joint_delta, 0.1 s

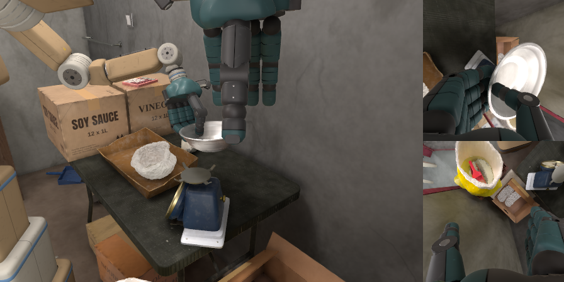R joints 73 28 41 17 -112 -79, 714 -359 1261, 5 -8 -100, 23 97 -6, 156, tips 0 -96 181, 43 93 184, 14 93 184, -14 93 184, -43 93 184. L joints 33 13 74 41 -81 130, 666 143 1015, 32 -48 -81, 44 -69 58, 0, tips 0 8 175, 43 -13 182, 14 -13 182, -14 -13 182, -43 -13 182. Torso joints 709. Camera 642 -774 1392, 7 91 -41, 100 -7 1

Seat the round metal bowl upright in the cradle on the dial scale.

Rt500500500i500500500m500500500r500500500l500500500 L490475516505459440500t500488495i500508498m500509497r500509497l500508498
